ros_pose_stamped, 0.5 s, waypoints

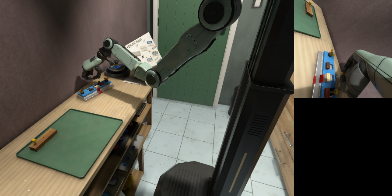R 773 -102 85, 23 -15 -96, 75 65 8, 1, tips 22 41 129, 24 69 131, 8 53 80, -13 49 72. Base. Camera 65 713 585, 32 -78 -54, -93 -37 -2
pose: {position: {x: 0.7730, y: -0.1019, z: 0.0854}, orientation: {x: 0.416, y: 0.899, z: -0.018, w: 0.137}}
gripper: {position: 0.0008}
thumb: {thumb_x: 0.0220, thumb_y: 0.0410, thumb_z: 0.1285}
index: {index_x: 0.0243, index_y: 0.0686, index_z: 0.1309}
middle: {middle_x: 0.0083, middle_y: 0.0532, middle_z: 0.0798}
ring: {ring_x: -0.0133, ring_y: 0.0495, ring_z: 0.0720}
base: {forward: 0.0000, left: 0.0000, turn_left: 0.000}

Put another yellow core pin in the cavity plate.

pose: {position: {x: 0.7701, y: -0.1009, z: 0.0592}, orientation: {x: 0.413, y: 0.901, z: -0.006, w: 0.131}}
gripper: {position: 0.0000}
thumb: {thumb_x: 0.0223, thumb_y: 0.0437, thumb_z: 0.1276}
index: {index_x: 0.0243, index_y: 0.0660, index_z: 0.1297}
middle: {middle_x: 0.0083, middle_y: 0.0532, middle_z: 0.0797}
ring: {ring_x: -0.0132, ring_y: 0.0495, ring_z: 0.0719}
base: {forward: 0.0000, left: 0.0000, turn_left: 0.001}
